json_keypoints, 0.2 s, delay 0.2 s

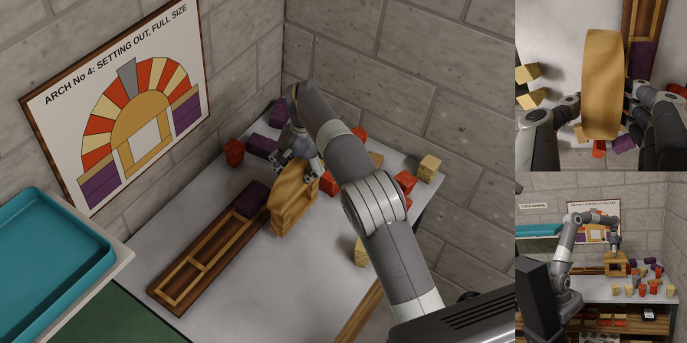R 694 7 247, 1 0 -100, 89 47 1, 44, tips 0 -34 175, 30 33 178, 0 33 178, -30 33 178. Base. Camera -118 476 1376, 59 -25 -77, -40 -92 -1
{"arm": {"points": [693.2, 6.5, 366.7, 665.4, -8.0, 246.5, 722.4, 22.0, 247.0], "thumb": [0.0, -34.5, 175.2], "index": [30.3, 33.0, 177.8], "middle": [0.0, 33.2, 177.8], "ring": [-30.3, 33.5, 177.7]}, "base": [0.0, 0.0, 0.000]}

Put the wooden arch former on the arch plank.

{"arm": {"points": [688.1, 44.6, 400.5, 667.7, 35.1, 280.0, 711.3, 58.6, 281.0], "thumb": [0.0, -14.2, 168.8], "index": [30.3, 21.1, 174.8], "middle": [0.0, 21.4, 174.8], "ring": [-30.3, 21.6, 174.7]}}
